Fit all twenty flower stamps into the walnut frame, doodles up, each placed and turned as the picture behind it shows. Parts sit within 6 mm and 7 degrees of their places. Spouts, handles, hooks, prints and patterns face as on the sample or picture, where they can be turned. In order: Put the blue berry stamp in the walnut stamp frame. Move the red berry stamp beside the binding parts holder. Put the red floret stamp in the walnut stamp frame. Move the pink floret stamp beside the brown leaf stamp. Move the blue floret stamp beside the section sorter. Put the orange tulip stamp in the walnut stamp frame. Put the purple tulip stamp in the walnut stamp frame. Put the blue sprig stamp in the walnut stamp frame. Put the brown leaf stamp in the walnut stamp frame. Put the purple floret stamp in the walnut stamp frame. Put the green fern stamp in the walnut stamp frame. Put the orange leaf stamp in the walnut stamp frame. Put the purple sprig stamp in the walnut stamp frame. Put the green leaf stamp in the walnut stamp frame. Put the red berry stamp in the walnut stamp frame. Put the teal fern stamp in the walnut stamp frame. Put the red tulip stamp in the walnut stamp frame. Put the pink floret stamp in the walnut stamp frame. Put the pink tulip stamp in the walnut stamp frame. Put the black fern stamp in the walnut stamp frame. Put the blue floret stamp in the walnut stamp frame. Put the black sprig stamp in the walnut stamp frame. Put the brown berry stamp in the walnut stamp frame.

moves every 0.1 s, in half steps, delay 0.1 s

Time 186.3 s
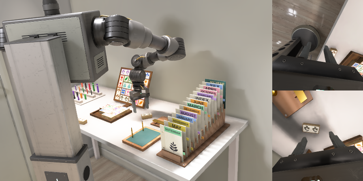C519 R490647583500600502410501456076e541556559 L371642575500600500559500581044e333552618

R527500489496544502500
R519504494498528500500
R508508497
R502510498
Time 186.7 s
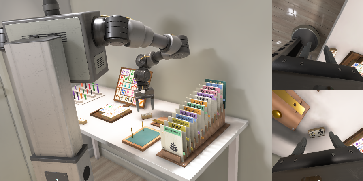C519 R496648581500600500401500483076e545554556 L371642575500600500559500581044e333552618

R500506500500500500500
hold
R500500500
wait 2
R502514500
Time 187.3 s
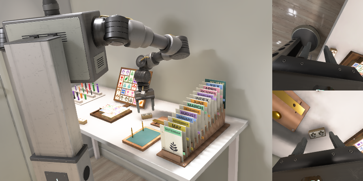C519 R496649581500600500401500484076e545554555 L371642575500600500559500581044e333552618

R502526500
R502534500
R500530502
R500522500
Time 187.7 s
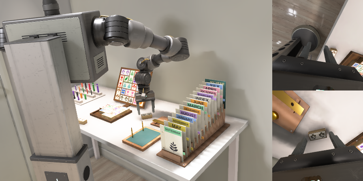C519 R496653581500600500401500484076e545557555 L371642575500600500559500581044e333552618

R500512500500500500478
R500504500
hold
R500500502
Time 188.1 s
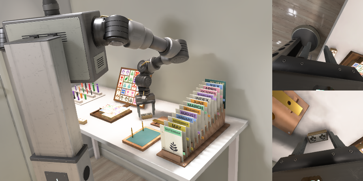C519 R496656581500600500401500484069e544559554 L371642575500600500559500581044e333552618

hold
hold
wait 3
R500488500
R498476500500498500500
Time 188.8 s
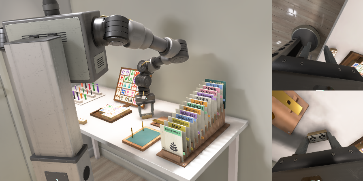C519 R496656582500600500401500484062e544558555 L371642575500600500559500581044e333552618

R488468503500490500500
R475468508500480500500
R452470514500462500500
R432474520500444500500
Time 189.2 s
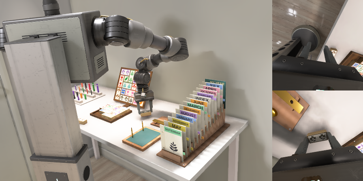C519 R494651582500600500403500477062e543556557 L372642575500600500559500581044e333552618

R407478527500424500500e428482579
R392480532500412500500e409468594
R384482533500406500500e397470591
R384484533500404500500e390480578
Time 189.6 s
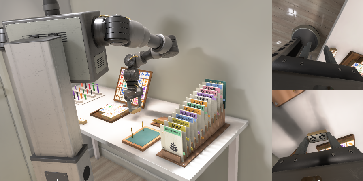C519 R477646587500600500424500434062e531553571 L372642575500600500559500581044e333552618

R384488531500404500500
R386492533500404500500
R384494533502404500500
R382494533502404500500
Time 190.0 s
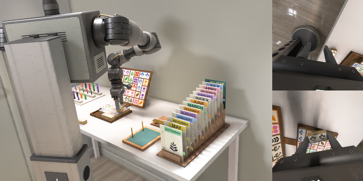C519 R451644595500600499490499401062e502549587 L371642575500600500559500581044e333552618

R386496531500406500500
R393498530500410500500e385478523
R411500528502424502500e402484515
R430502521502440502500e425496505
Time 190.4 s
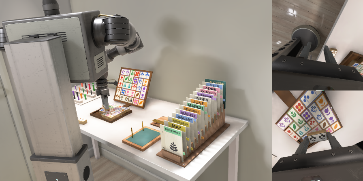C519 R429643601500600500551499414062e480545592 L371642575500600500559500581044e333552618

R452508514500458500500
R471510507500474500500
R488516503502488500500
R496516500
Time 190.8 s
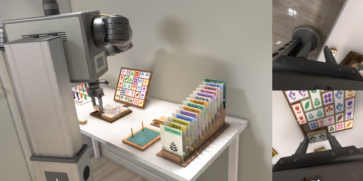C519 R420644603500600500571499430062e472546592 L371642575500600500559500581044e333552618

R500512500
hold
hold
hold
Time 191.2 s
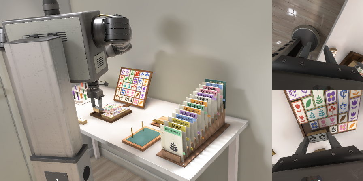C519 R420647604500600500572500431062e471548591 L371642575500600500559500581044e333552618

R500510500
R500520500
R502524500
R504522502
R504522502
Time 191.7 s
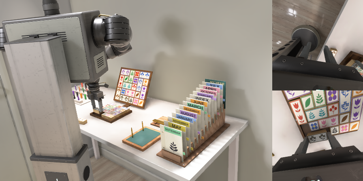C519 R420650604500600500572500431062e471550591 L371642575500600500559500581044e333552618

R502522502
R500516500
R500508500500498500510
R500502500500500500504
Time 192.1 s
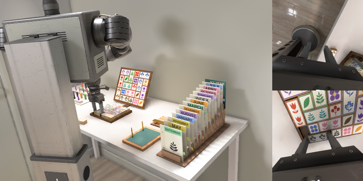C519 R420654604500600500572500431062e470552590 L371642575500600500559500581044e333552618

hold
hold
hold
hold
hold
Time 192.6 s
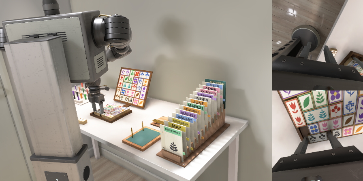C519 R420654604500600500572500431066e470553589 L371642575500600500559500581044e333552618

R502490500491498491500
R502484500483498484500
R502486496487500487500
R505496490
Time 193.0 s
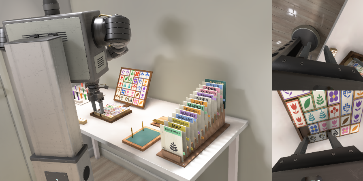C519 R421653604506600494572491432066e465551590 L372642575500600500559500581044e333552618

R511502489
R513500489
R509486493
R502472500 L502500500
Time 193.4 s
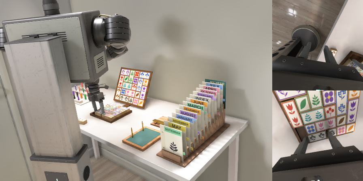C519 R423652602508599493572489431066e466551590 L372642575500600500559500581044e333552618

R506466505 L508502503
R520466506500500500510 L520504506
R543470508502500502500 L541506514
R565476512504500504500 L560508522
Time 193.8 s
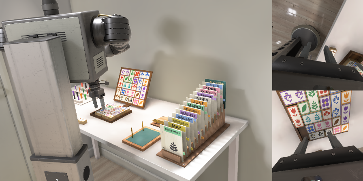C519 R425646603508599493572490432074e468547591 L374643576500600500559500581044e335552618

R587480518503500506500 L578508528
R599484520505500507500 L583510530
R605486520505500507500e609476492 L576512527
R599490517505500507500e602476488 L562512522
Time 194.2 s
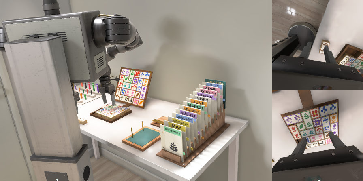C519 R442642607504600496572495431076e486543592 L389645581500600500559500581044e346552619

R583492516504500504500 L541512514
R565496512504500504500 L525512510
R543498510 L512512505
R527502507 L504512502
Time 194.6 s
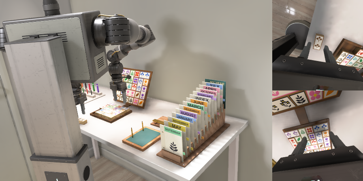C519 R458641609500600499573499431076e504539589 L397648584500600500559500581044e353553619

R514506503 L500508500
R506510501
hold
hold
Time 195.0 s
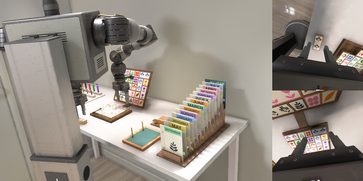C519 R461642610500600499572500431076e507540588 L397649584500600500559500581044e353554619

hold
L498512500
L500522500
L500530500
L500528500e503514492
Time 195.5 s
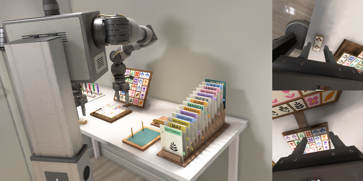C519 R461642610500600499573500431076e507540588 L397651584500600500559500581044e353556618

L500520498
L500510498500500500478
L500502500
L498500502
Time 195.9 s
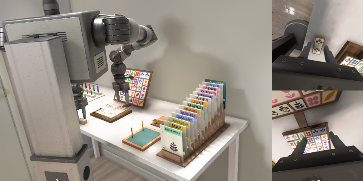C519 R461642610500600499573500431076e507540588 L397655584500600500559500581040e353558617

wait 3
R500500500
hold
hold
L500490500
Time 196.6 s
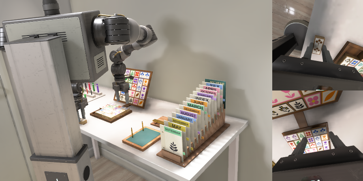C519 R461642610500600499573500431076e507540588 L397655584500600500559500581030e353558617

L500480502500502500500
L505474507500510500500
L509474513500522500500
L516474524500542500500
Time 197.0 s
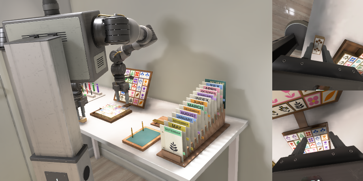C519 R460642610500600499573500431076e507540588 L397651585500600500564500577030e353555618

L523474534500562500500
L531476549500584500500
L539478558500598500500e531450513
L540482560500604500500e533450511
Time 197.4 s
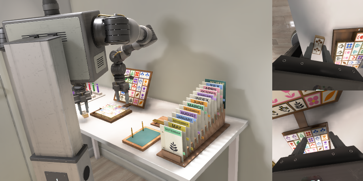C519 R460642610500600499573499431076e507540588 L403646594500600500594500533030e357546621

L540486560500606500500e535454507
L540490560500604500500e538462504
L537494556500598500500e536466501
L532496547500584498500e528472501
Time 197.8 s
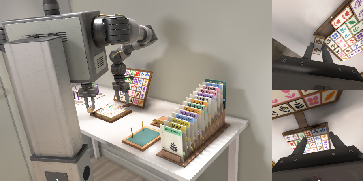C519 R461642610500600499573500431076e507540588 L410644605499600500596500472030e363540622

L524498539500568498500
L516502526502546498500
L510506517502530500500
L505510507500514500500
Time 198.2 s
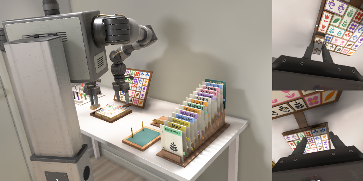C519 R461642610500600499573500431076e507540588 L415644612500600500576500435030e368536622

L502510502
L500508500
hold
hold
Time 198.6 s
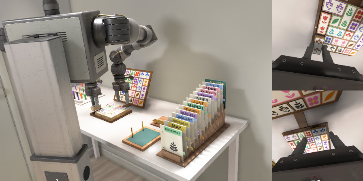C519 R461642610500600499573500431076e507540588 L415646612500600500573500432030e369537621

hold
L500508500500502500500
L500520500e498524496
L504524500e499532494
L508522503e503534492
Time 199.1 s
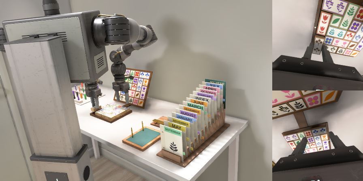C519 R461642610500600499573500431076e507540588 L415649613500600500573500431030e369539621

L508516503
L502514500
hold
L500504500500500500510
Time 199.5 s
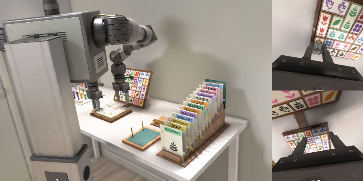C519 R461642610500600499573500431076e507540588 L416652613500600500573500431030e369543620

L500502500500500500504
hold
hold
hold
